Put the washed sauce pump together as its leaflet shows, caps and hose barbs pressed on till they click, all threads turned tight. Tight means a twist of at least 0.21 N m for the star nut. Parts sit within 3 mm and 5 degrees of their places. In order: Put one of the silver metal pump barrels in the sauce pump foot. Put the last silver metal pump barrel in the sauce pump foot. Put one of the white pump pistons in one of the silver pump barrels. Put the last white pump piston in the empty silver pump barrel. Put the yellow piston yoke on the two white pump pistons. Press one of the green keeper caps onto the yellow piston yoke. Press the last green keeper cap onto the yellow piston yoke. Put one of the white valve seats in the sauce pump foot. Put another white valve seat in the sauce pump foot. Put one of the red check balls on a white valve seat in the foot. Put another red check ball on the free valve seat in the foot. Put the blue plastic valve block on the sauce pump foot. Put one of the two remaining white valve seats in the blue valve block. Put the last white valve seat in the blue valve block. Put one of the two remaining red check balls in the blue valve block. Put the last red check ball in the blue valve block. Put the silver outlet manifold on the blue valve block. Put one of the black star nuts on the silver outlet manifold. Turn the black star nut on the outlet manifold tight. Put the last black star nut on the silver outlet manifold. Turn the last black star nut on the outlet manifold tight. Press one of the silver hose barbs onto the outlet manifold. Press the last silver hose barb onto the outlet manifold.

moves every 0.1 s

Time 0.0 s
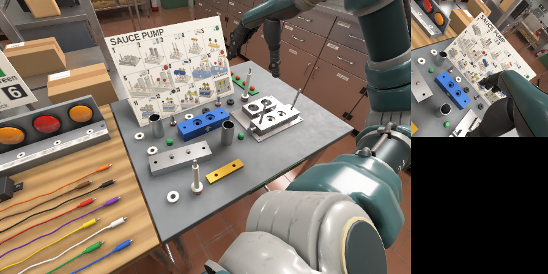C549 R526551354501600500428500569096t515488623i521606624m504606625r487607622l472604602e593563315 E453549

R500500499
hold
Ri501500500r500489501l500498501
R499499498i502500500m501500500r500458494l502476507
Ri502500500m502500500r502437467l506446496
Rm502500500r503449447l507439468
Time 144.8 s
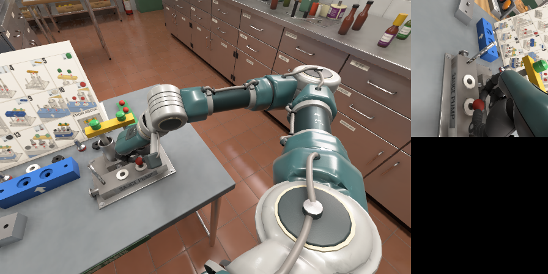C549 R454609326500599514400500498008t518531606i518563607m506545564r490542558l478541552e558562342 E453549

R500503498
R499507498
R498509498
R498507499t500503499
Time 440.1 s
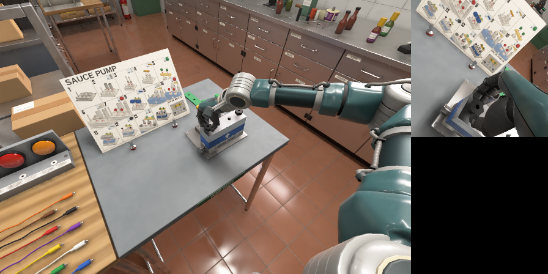C549 R502621372500600500437500577023t514528624i524567625m506566624r490540561l479540555e590555316 E477549

R499500499499546499500t504519494i498489497m499491497r500500497l500500498
R499501499499551500500t504518495i498490498m499492498l500500498
R499501499499554499500t503517496i499491498m500493498r500501497l500501498
R499501498499557499500t503516496m500494498l500501498e458505525
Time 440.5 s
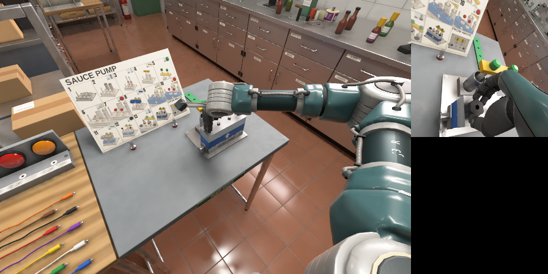C549 R502621372499600500499500600023t515527624i524566625m506565625r491540558l479540553e581558323 E477549

R499502498499559498500t503515496i499492498m500495498
R499502498499559498500t503514496i499494498m500496498r499501499l500501499
R499502497498559499500t503512497m500497499e453505518
R499502497498546499500t502506499i499497500m500498500r500501500e462497513
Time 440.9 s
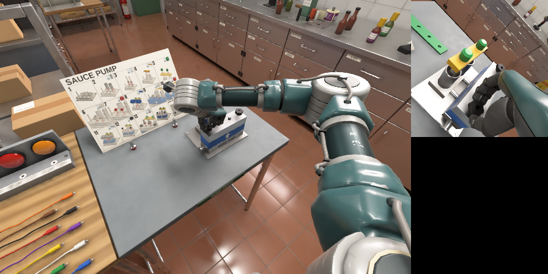C549 R502621372499600501572500569023t514527624i524566625m506565624r490541557l478542551e563560331 E477549

R499502497499524499500t501500500i500499500m500499500r501499500l500499500
R499501498499495499500t500499500i500501500m500500499
R500501498499468500500t501498500i500501500m500501500
R500500499500450501500t500498500i500502500m500502500e538491487
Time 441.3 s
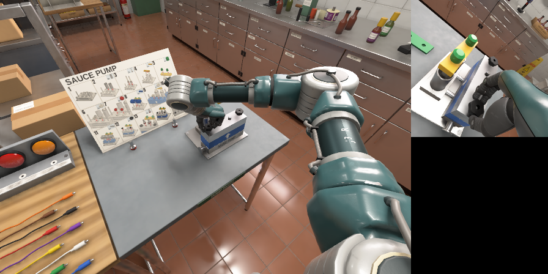C549 R502621372500600501579499561026t514526624i525568625m506566624r491540557l478541551e562558332 E477549

R500500499500443501500t500497500i500502500m500503500
R499499499501441501500m500502500
R500499499501441501500e546494475
R500498499501444501500r499500503l500500502
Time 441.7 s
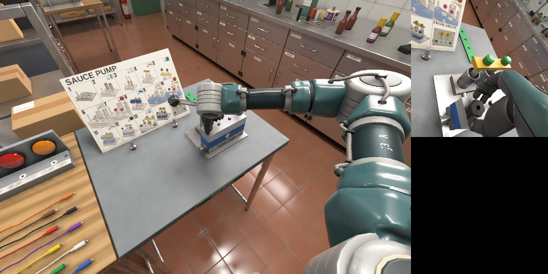C549 R502621372500600499503501600032t514523624i525570625m506569625r491540557l478541551e580555323 E477549

R500498499501448501500t501500500i499500500m500501500r499499504l501499505
R499499498501452501500r499500507l500499504
R499499499501457501500
R499498500500462501500m501501501r500500502l500500502
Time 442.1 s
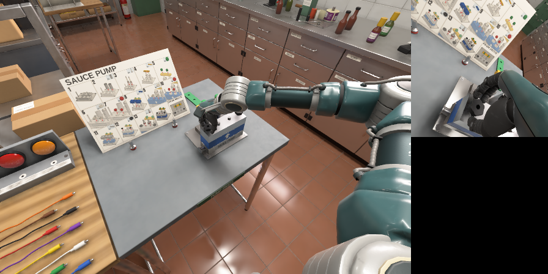C549 R502621371501600500439501579032t515523624i524570625m506570625r490540563l478540556e589554317 E477549

R499498500500465501500t500501500r500500502
R500498500500465502500r500500502
R500499499500464501500l500500502e496500504
R499499499501464501500
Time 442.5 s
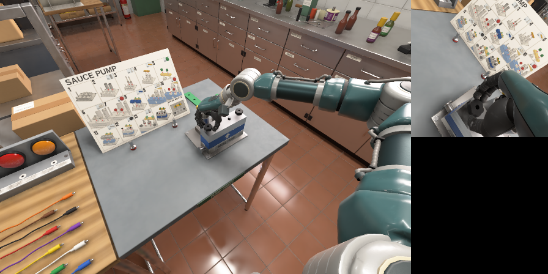C549 R502621372501600499409501541032t515523624i524570625m507571626r490540565l478540558e589555317 E477549

R498498499501471501500t500505500i500495500m500494500l501499502
Re495513503
R500499498500504500500t500501500
R500500498500522500500t500507498i500499499m500499498l500500499
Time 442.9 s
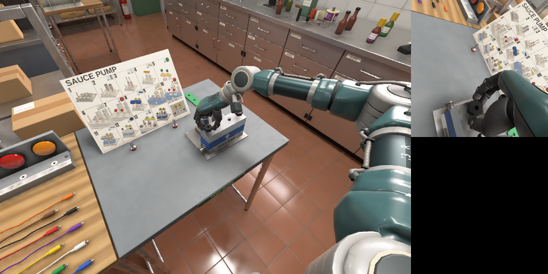C549 R502622372500600500402500520026t515525625i524566626m507566626r490540566l479539560e587558318 E477549

R500500498500533499500t501514496i499495498m499496497r500500497l500500498
R500500498500537499500t503518495i499493498m499493497l501500497
R499500498500537500500t504520494i498490497m499491497r500500497
R499500499500537500500t504522493i498488496m500490496r500500497l501501497
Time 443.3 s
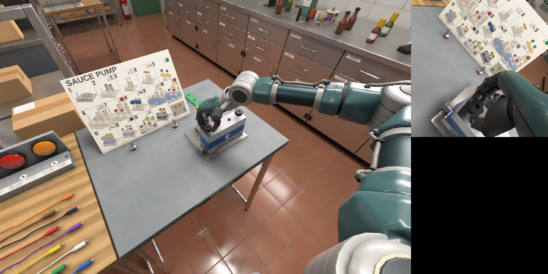C549 R502622372500600500422500563023t514528624i524566625m506565624r490540563l479539557e590556316 E477549

R499500499499539500500t504521493r500500497
R499500499499543499500t504522493i499488497r500500497l500500498
R499500498500547499500t504521493m500491497r500501497l500500498
R499500498500552499500i499489497m500492497l500500498
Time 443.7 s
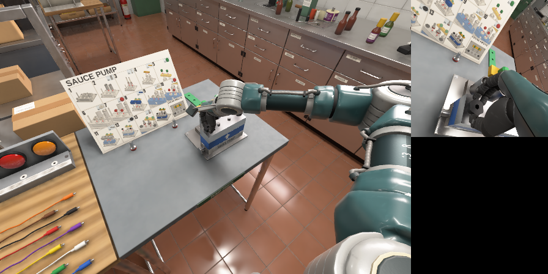C549 R502622372500600499462501592022t514528624i524566625m506564624r490540560l479540554e586558319 E477549

R499501498499556499500t504519494i498490497m499493498r500501498l500501498e463505524
R498501498499558499500t504517495r500501498
R498501498499559498500t504516496i498491498m499494499l500501499
R499501498498559498500t504516496i499492498m500495499r500501499l500501499e450508521
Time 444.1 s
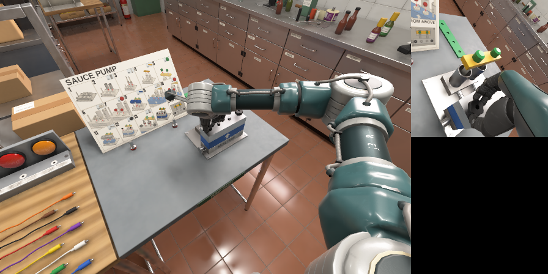C549 R502621372499600501546500589022t514527624i523565625m505564624r490541557l479541552e570560328 E477549

R499502497498556499500t503513497i499494499m500496499e454499517
R499501497499537499500t501505499i500498499m500499499
R499501498499513499500t500499500i500501500m500501500r500499500l500499501
R500501498499483500500i500501500
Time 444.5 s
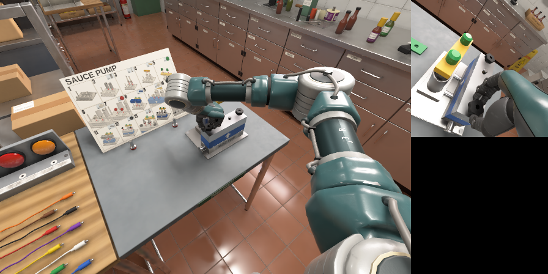C549 R502620372500600501584500554024t513527624i524567625m506566625r490541557l478541551e559559333 E477549

R500501499500460500500t501498500i500501500m500501500e529490491
R500500499500446500500t501498500i500502500m500502500
R499499499500442500500
R500499499501442501500e548495476
